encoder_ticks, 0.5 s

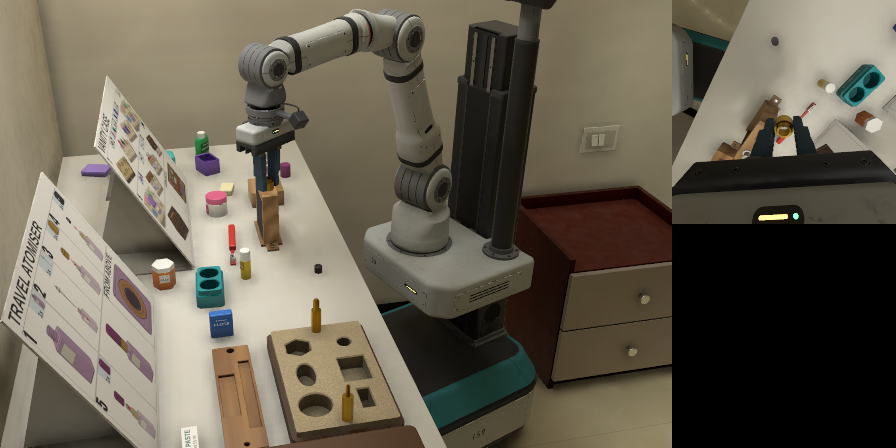R joints -14 14 80 0 85 -96, 548 126 159, 1 1 -100, 94 35 1, 24. Torso joints 200. Camera 1155 1300 763, -48 -74 -47, -84 54 1
1885,2202,2963,2053,3020,956,24,200

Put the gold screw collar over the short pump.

2026,2087,3105,2053,3000,637,0,200
